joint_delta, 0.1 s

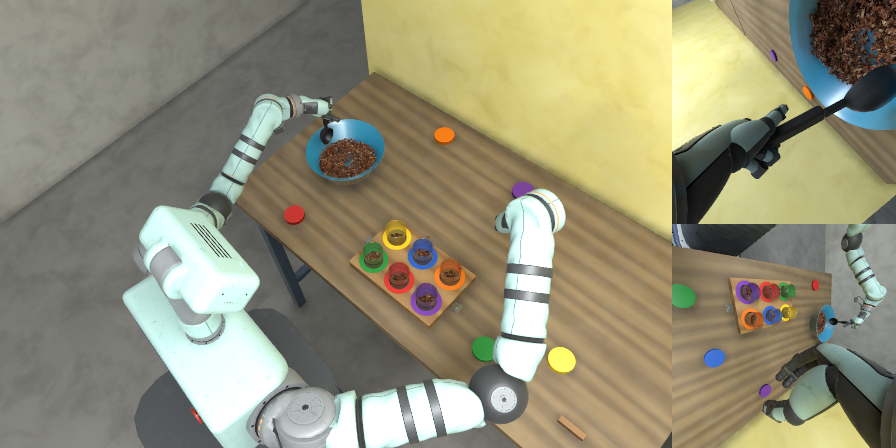R joints 82 54 -41 77 120 -104 -50, 618 -214 328, 61 -20 -77, -23 88 -41, 26, tips 13 20 104, 17 59 105, 4 59 105. L joints 33 37 18 82 70 -60 -87, 652 470 201, 81 46 -37, -48 88 4, 0, tips 55 -80 66, 19 -34 51, 4 -35 46. Torso joints 265. Base. Camera 58 -500 1292, 26 49 -83, 76 -63 -13

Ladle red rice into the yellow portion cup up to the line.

R497499500500498502498499t500500500i500500500m500500500 L481467499487484537453500t499500501i501498497m500496498 T502 B500500500
